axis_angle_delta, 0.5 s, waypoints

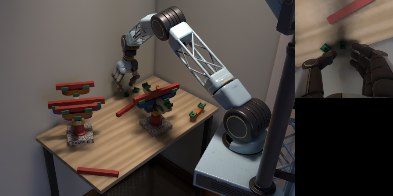R 817 -408 82, 15 -3 -99, 63 77 7, 42, tips 0 -34 176, 30 32 178, 0 32 178, -30 32 178. Camera -102 1185 1226, 36 -74 -56, -89 -45 1

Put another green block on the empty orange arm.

position: 0.0 0.0 -1.4; rotation: -0.19 -0.62 -0.76 0.8; gripper: 4.3; thumb: 0.0 0.0 0.0; index: 0.0 0.1 0.0; middle: 0.0 0.1 0.0; ring: 0.0 0.1 0.0
